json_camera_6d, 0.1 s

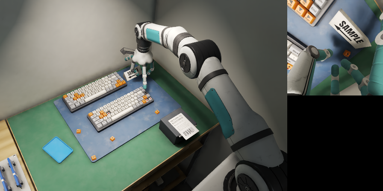R -11 -119 1194, -6 66 75, 90 -29 33, 26, tips 0 -21 147, 113 -37 129, 12 17 147, -12 17 147, -112 -36 130. Base. Camera 895, 5 -65 -75
{"arm": {"position": [-0.011, -0.119, 1.194], "rotation": [-0.438, -0.693, 0.572, 0.897, -0.294, 0.330], "gripper": 0.026, "thumb": [0.000, -0.021, 0.147], "index": [0.113, -0.037, 0.129], "middle": [0.012, 0.017, 0.147], "ring": [-0.012, 0.017, 0.147], "little": [-0.112, -0.036, 0.130]}, "base": [0.000, 0.000, 0.000]}

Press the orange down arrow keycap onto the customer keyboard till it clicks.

{"arm": {"position": [0.004, -0.136, 1.211], "rotation": [-0.461, -0.686, 0.563, 0.886, -0.317, 0.339], "gripper": 0.026, "thumb": [0.000, -0.021, 0.147], "index": [0.112, -0.036, 0.129], "middle": [0.012, 0.017, 0.147], "ring": [-0.013, 0.017, 0.147], "little": [-0.112, -0.036, 0.129]}, "base": [0.000, 0.000, 0.001]}
